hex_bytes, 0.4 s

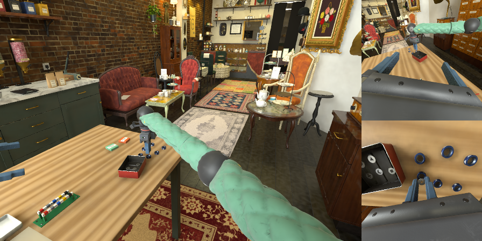R -178 558 909, 0 100 -1, 12 1 99, 18. L -507 338 505, 74 16 66, 59 33 -74, 110. Camera 604, 0 39 92, 100 0 0

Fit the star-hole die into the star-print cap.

7FC7FD8AA800800800DB8800800800800800800000
